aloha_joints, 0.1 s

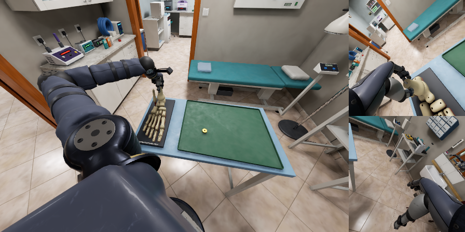R joints 40 124 -41 121 100 -46 23, 384 -492 285, 0 0 -100, 99 -17 0, 96, tips 15 -12 123, 21 106 124, 4 106 125, -13 107 122, -28 104 102. L joints 91 102 -94 109 58 -63 55, 421 595 169, 1 1 -100, -76 -65 -2, 23, tips 16 -28 125, 24 -65 125, 6 -65 126, -9 -40 59, -21 -37 57. Torso joints 720. Base. Head 51 48. Camera 101 62 590, 43 52 -74, 77 -63 0
[1.591, 1.784, -1.643, 1.897, 1.019, -1.098, 0.961, 0.24, 0.016, -0.028, 0.125, 0.024, -0.065, 0.125, 0.006, -0.065, 0.126, -0.009, -0.040, 0.059, -0.021, -0.037, 0.057, 0.703, 2.158, -0.720, 2.109, 1.748, -0.797, 0.400, 1.00, 0.015, -0.012, 0.123, 0.021, 0.106, 0.124, 0.004, 0.106, 0.125, -0.013, 0.107, 0.122, -0.028, 0.104, 0.102, 0.720, 0.000, 0.000, 0.000, 0.884, 0.831]

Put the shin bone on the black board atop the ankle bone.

[1.591, 1.784, -1.642, 1.898, 1.020, -1.099, 0.960, 0.27, 0.016, -0.025, 0.125, 0.024, -0.068, 0.125, 0.006, -0.068, 0.126, -0.010, -0.040, 0.059, -0.021, -0.038, 0.056, 0.703, 2.158, -0.720, 2.109, 1.748, -0.797, 0.399, 1.00, 0.015, -0.012, 0.123, 0.021, 0.106, 0.124, 0.004, 0.106, 0.125, -0.013, 0.107, 0.122, -0.028, 0.104, 0.102, 0.720, 0.000, 0.000, 0.000, 0.882, 0.831]
